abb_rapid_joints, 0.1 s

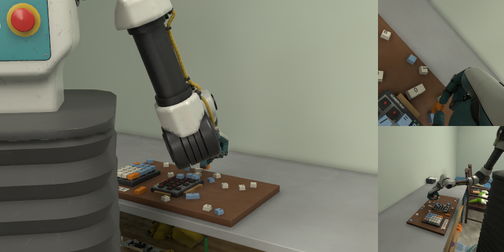R joints 1 21 91 2 -60 31, 450 -400 59, 0 0 -100, 90 -44 0, 4, tips 18 32 106, 19 59 107, 6 44 72, -9 41 64, -21 39 58. Torso joints 447. Base. Camera -856 -181 485, 97 -12 -22, -13 -99 -1
MoveAbsJ [1.1,20.6,91.5,2.0,-59.8,31.2], vmax, fine, tool0;
g_MoveTo 4.4;
Set_thumb [17.7,31.7,105.9];
Set_index [18.6,58.6,107.4];
Set_middle [6.1,43.6,72.3];
Set_ring [-9.5,40.7,64.2];
Set_little [-21.3,39.3,57.8];
Set_torso [446.9];
Set_base [0.0,0.0,0.0];

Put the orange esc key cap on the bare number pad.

MoveAbsJ [0.5,24.1,94.1,19.5,-57.3,7.8], vmax, fine, tool0;
g_MoveTo 3.1;
Set_thumb [17.7,32.1,105.5];
Set_index [18.6,57.9,106.9];
Set_middle [5.7,43.5,72.8];
Set_ring [-9.5,40.9,64.2];
Set_little [-21.0,39.2,58.3];
